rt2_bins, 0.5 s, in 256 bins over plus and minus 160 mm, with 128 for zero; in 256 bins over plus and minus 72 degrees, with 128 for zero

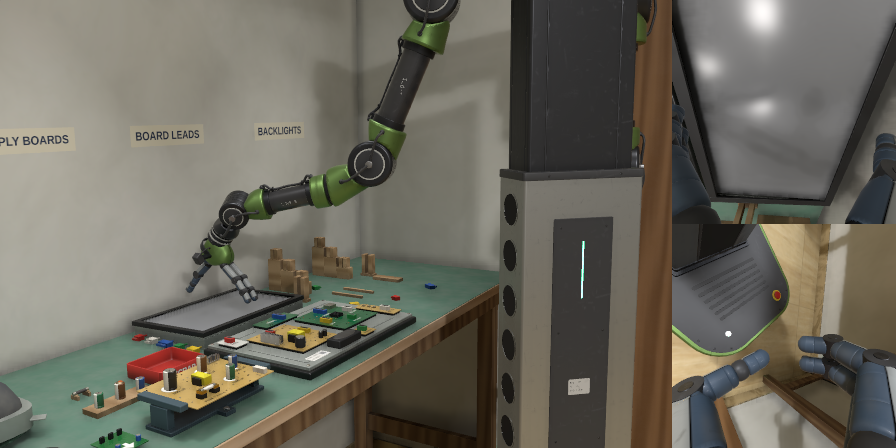R 127 -146 602, 13 66 -74, 39 65 65, 28, tips 0 -23 129, 12 22 131, -12 22 131. L 290 703 838, -1 -1 -100, 68 73 -1, 126, tips 0 102 127, 12 -100 130, -12 -102 129. Base. Camera -1396 683 1267, 98 -16 -15, -16 -99 -2

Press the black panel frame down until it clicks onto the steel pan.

0 128 128 128 128 128 128 198 128 128 128 128 128 128 128 128 128 125 126 114 128 128 128 0 128 128 128 128 128 128 128 128 128 128 128 128
